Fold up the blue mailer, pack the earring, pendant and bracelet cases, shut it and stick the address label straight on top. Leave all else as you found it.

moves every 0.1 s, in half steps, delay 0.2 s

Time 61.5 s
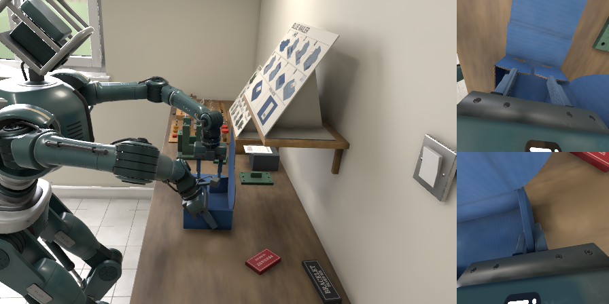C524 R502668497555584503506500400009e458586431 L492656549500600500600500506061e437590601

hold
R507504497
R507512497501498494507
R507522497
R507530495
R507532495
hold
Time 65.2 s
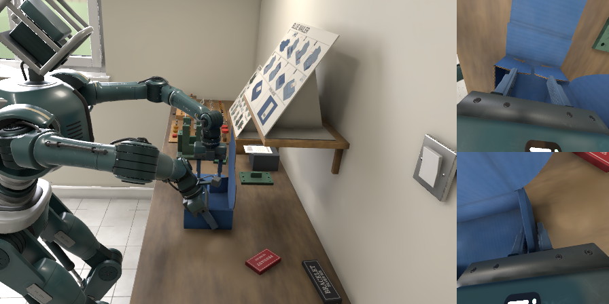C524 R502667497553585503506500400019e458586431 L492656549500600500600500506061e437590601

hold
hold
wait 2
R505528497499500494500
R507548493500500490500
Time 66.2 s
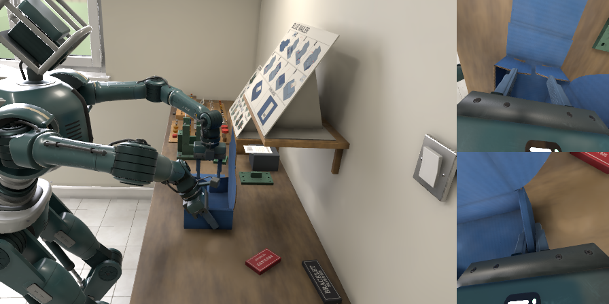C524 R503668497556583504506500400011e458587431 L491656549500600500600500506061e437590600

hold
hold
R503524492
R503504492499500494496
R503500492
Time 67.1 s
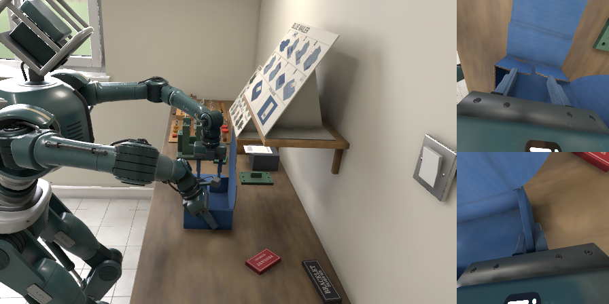C524 R502668497554584503505500400009e458586431 L491656549500600500600500506061e437590601

hold
R505506497
R507510497
R505520497
R505532497
R505542497
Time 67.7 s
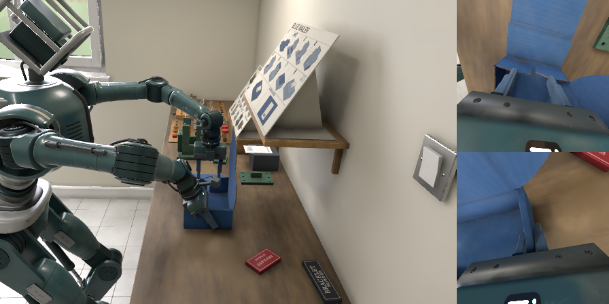C524 R502668497554584503505500400009e458586430 L492656549500600500600500506061e437590601

R505550497 L500512500
R503552496
hold
hold
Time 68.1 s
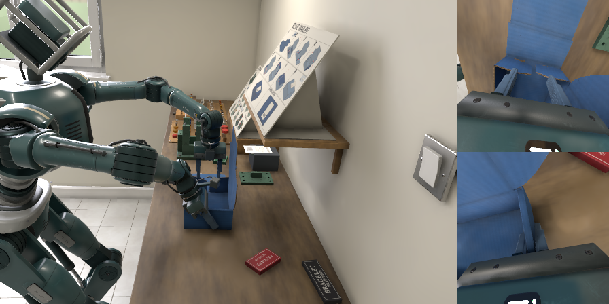C524 R502668497556583503505500400009e458587431 L491656549500600500600500506061e437590600

hold
hold
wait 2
R503538496 L502492500500502500460
R503528496 L501474504500506500460
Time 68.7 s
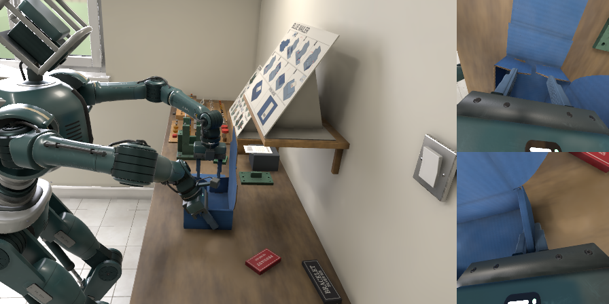C524 R502668497556583503505500400009e458587430 L491656549500600500600500506061e437590600

R503526496 L505464523500524500460
L507470546500544500460
L511484562498560500460
L512498571500568502466
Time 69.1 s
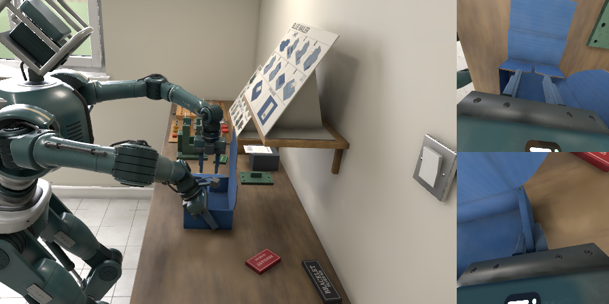C524 R502668497555584503506500400009e458587430 L491650552500600500600500494038e436588602

L510506570500570502500
L511506572500570500500
L511508572500570500500
L509514572500570500500
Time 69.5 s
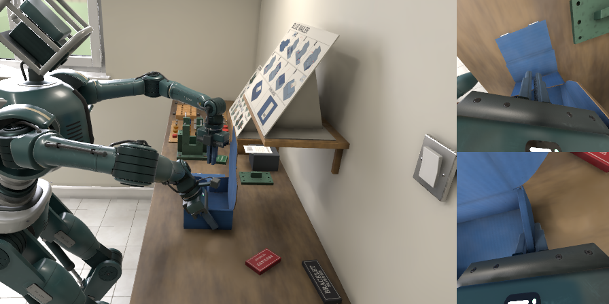C524 R502668497555584503506500400009e458587430 L493649567500600500585500447002e432588609

L506524566500570500500
L503534563500570500500
L501544559500572500500
L500550553500568500500
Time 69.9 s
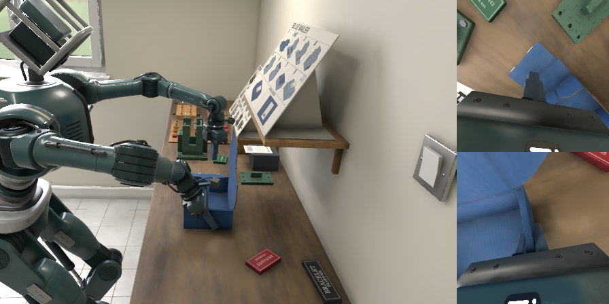C524 R502668497555584503506500400009e458587430 L495652582500600500548500412000e428590615

L501548535500548500500
L500540516500526500500
L501524506500510500500
hold
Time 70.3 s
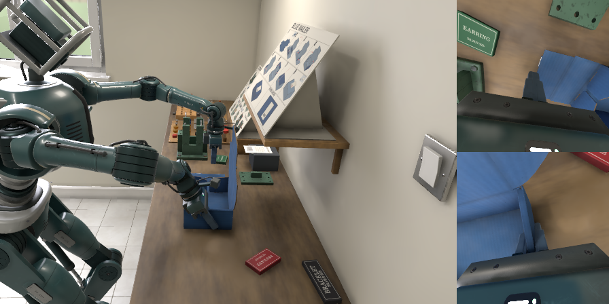C524 R502668497555584503506500400009e458587430 L495662591500600500509500400000e425595619

hold
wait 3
L504504499
hold
L504504499
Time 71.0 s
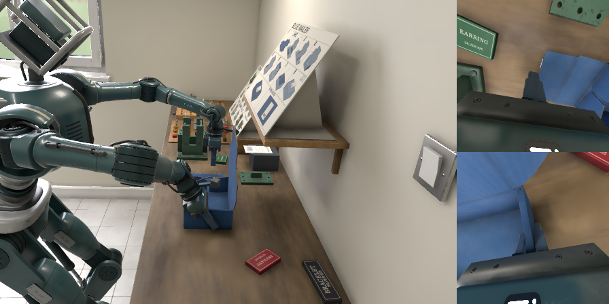C524 R502668497555584503506500400009e458587430 L495664592500600500507500400000e425596619

hold
hold
L508532501
L514560502
L512554502
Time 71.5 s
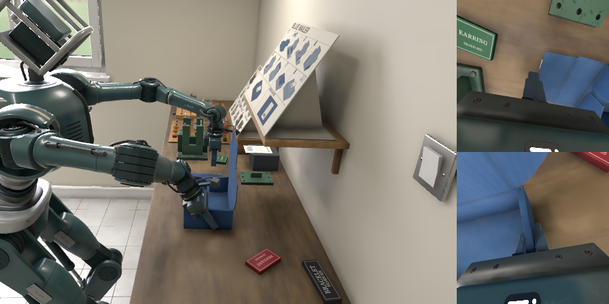C524 R502668497555584503506500400009e458587430 L495664591500600500507500400000e425596618

L507526497
L504508486
L504506476
L504504472500502502500
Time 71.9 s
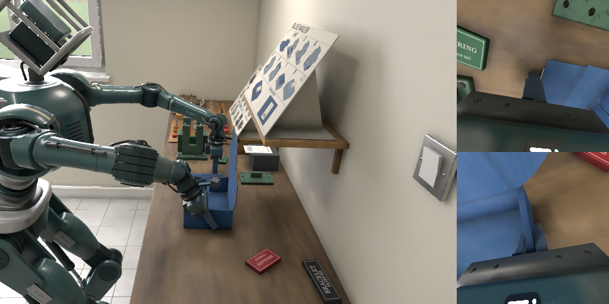C524 R502668497555584504506500400009e458587430 L497672592500600500507500400000e427600616

L503504480
L501500478
L501496478
L501486478
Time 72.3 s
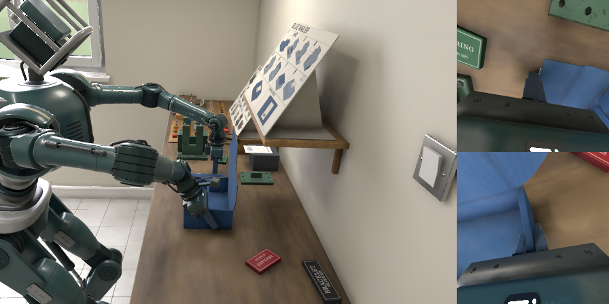C524 R502668497555584503506500400009e458587430 L497672590500600502507502400000e428600615

L504476474e502482498
L503462468
L504450458
L504450448
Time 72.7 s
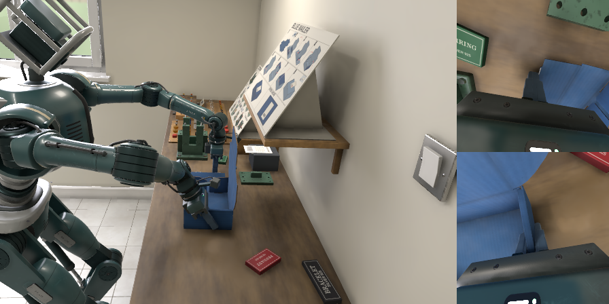C524 R502668497555584503506500400009e458587430 L497670590500600502507502400000e428598615

L503462440494504499510
L502488446495502491500
L503514454498502484524
L505512466500500476500
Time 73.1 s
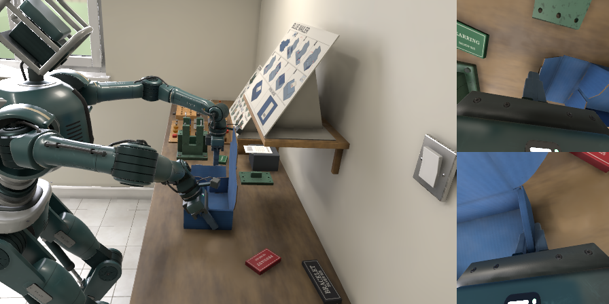C524 R502668497555584503506500400009e458587430 L497658583501600502507502400000e429593614

L504504462500500470523
L504490462503498466500
L503474454502500460520
L507464438500502458500
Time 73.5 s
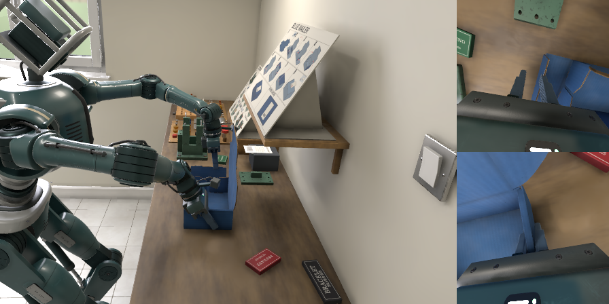C524 R502668497555584503506500400009e458587430 L498657575517599502506501400032e427592617

L507470442502500462509
L508488445503500464500
L508504447503500468500
L508514449501500478500
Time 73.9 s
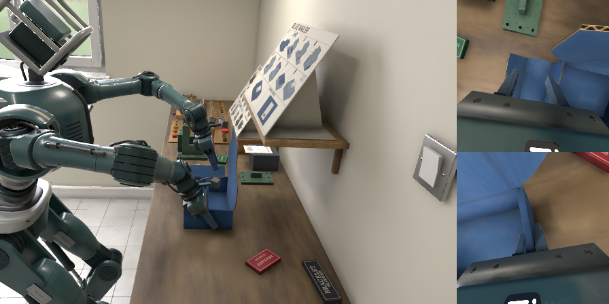C524 R502668497554584504507501400009e458587430 L498651564541591503506500400055e425589619

L505522452500500486488
L506528460
L504532470500500500480
L505530482
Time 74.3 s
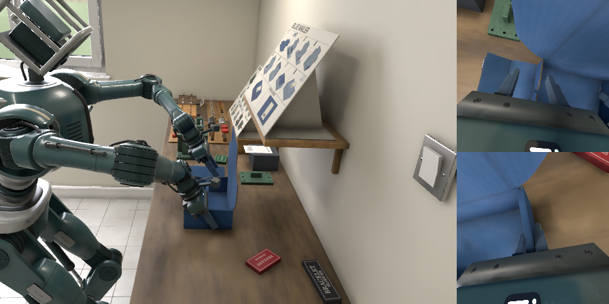C524 R502668497554584504507500400009e458587430 L498653553557582504506500400050e428592615

L503530496500500500484
L503530505
L502530510500500500491
L500530510
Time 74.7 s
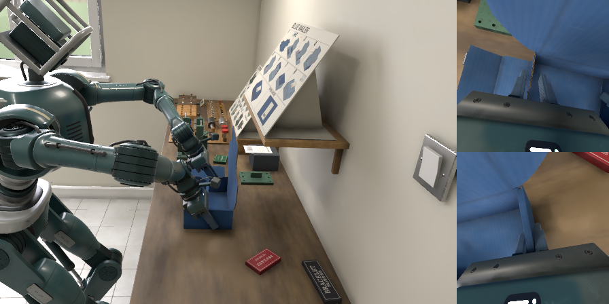C524 R502668497554584504507500400009e458587430 L499659549557582503506500400021e431596611

L501530508
L501520504
hold
hold
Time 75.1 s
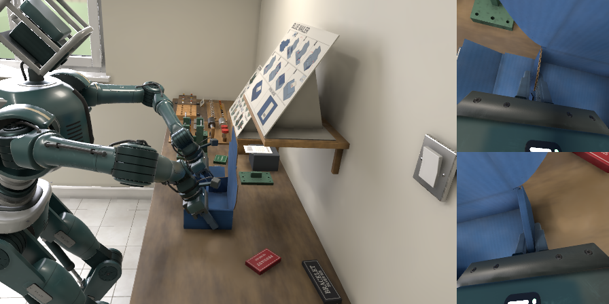C524 R502668497554584504507500400009e458587430 L498665551557582503506500400012e430599612

hold
L484474500501500506500
L467448503500500512488
L469436530498500524500
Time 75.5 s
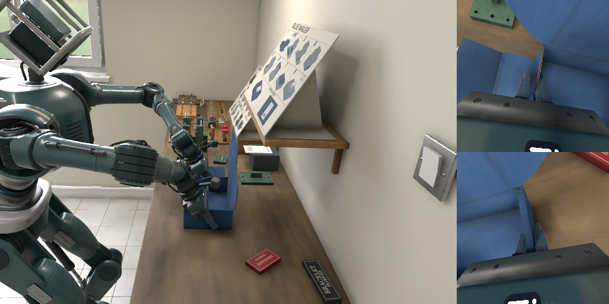C524 R502668497554584504507500400009e458587430 L498665551557582503506500400012e430599612

L483442560496500538500
L506454592495500544500
R505526482493508493507 L523470617495498544500
L525494627495496544500
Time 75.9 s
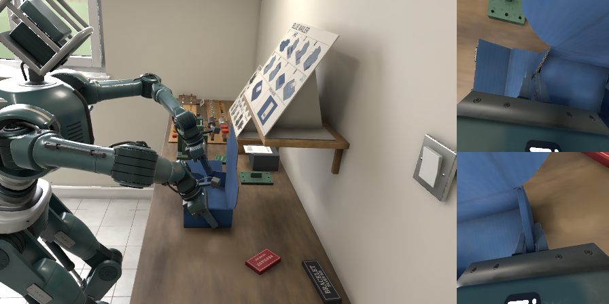C524 R502668499554583510510505401010e457587429 L493653559539592502504500400009e427591617

L517518614496498542500
L508520570498498528500
L502512525
hold
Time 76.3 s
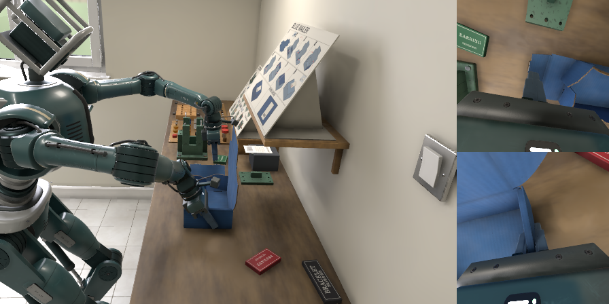C524 R502668498555584505507501400009e458587430 L497653584509600500506500400000e425590619

hold
R502502500500500500500 L502502500500500500500
hold
hold
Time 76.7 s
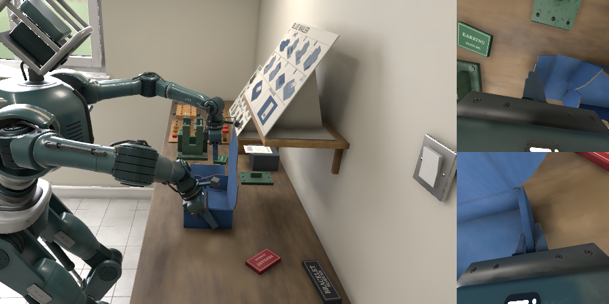C524 R502668498554584504506501400010e458587430 L497654585507600500506500400000e425591618

hold
hold
R500516498500500500507 L504498474501500494500
R498526498 L506496448502500486500
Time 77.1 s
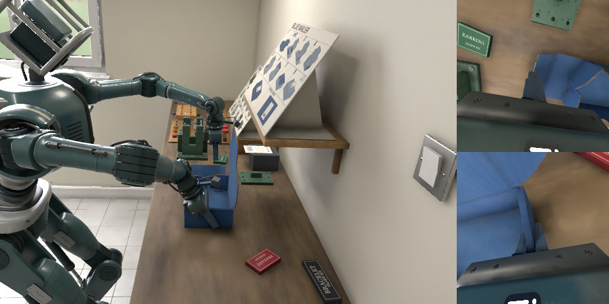C524 R502668498554584504506501400009e458587430 L497654585507600500506499400000e425591619

R498526498 L507494426503500480500
L508500418503500482500
L508520422502500486500
L508542432501500490500
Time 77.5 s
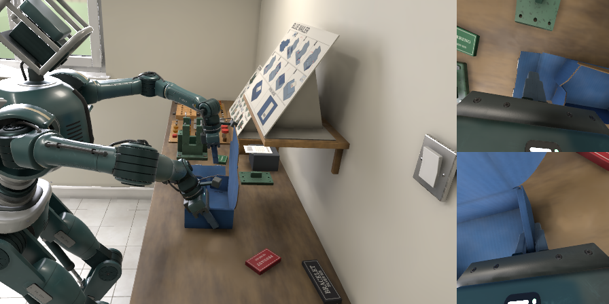C524 R503668498553584504506501400009e458587431 L498652573518598501506500400000e426590617

L508548432
L510538431
L509522437
L508510449
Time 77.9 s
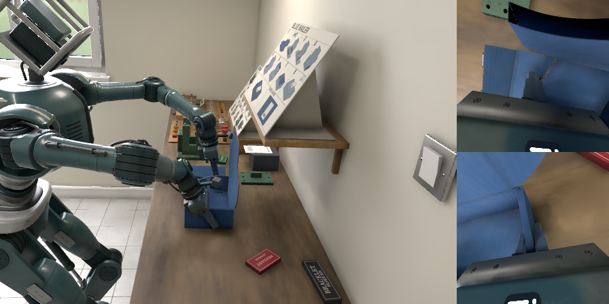C524 R503668498553584504506501400009e458587431 L499660557524597502506500400000e431593610

L504504470
L503500492
L499490522499502504500
L497476548499502510500
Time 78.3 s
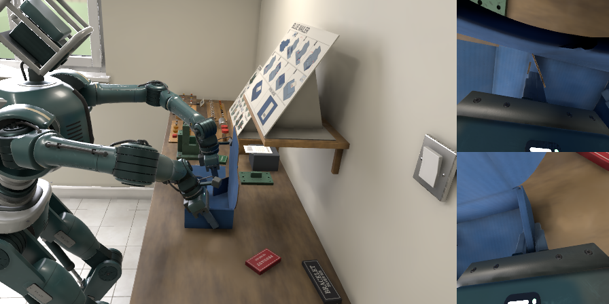C524 R503668498553584504506501400009e458587431 L500662548524597502506500400000e436595603

L493466572498500514500
L491466586498500514500
L492472594498500514500
L491482598498500514500
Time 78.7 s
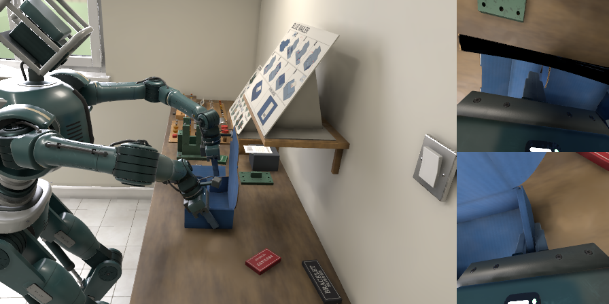C524 R503668498553584504506501400009e458587431 L498656560517599501505500400000e433592608

L493492598498500514500
L494500594500500514500
L496516568500500514500
L498526538500500512500
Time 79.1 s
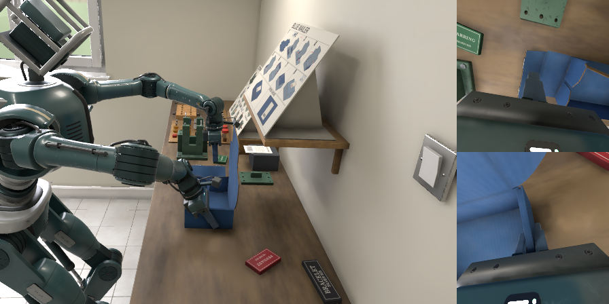C524 R503668498553584504506501400009e458587431 L497652581507600500505499400000e427591617

L500522516501500508500
L501510504
hold
hold
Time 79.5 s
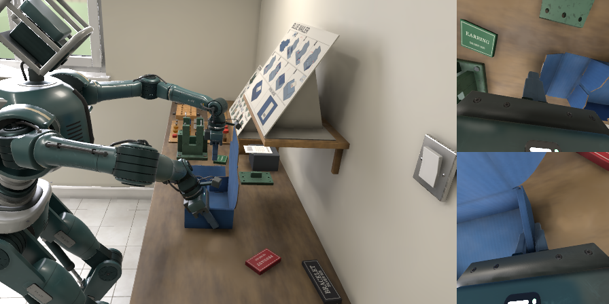C524 R503668498553584504506501400009e458587431 L496656589500600500505500400000e426593618

L504524501500498500500
L502544502500496500500
L502546502
L503526494
L505494468
